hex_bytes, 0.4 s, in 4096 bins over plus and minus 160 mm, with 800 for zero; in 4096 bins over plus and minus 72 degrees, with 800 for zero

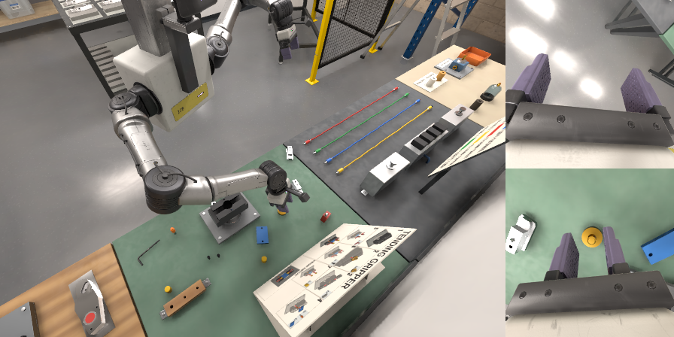R 118 796 411, 34 93 -14, -39 0 -92, 34. L 174 573 1083, 34 92 -18, -41 -3 -91, 94. Base. Camera 868, 0 81 59, 100 0 0

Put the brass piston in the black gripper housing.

7837FC94B800800800A20800800800800800800000800800800
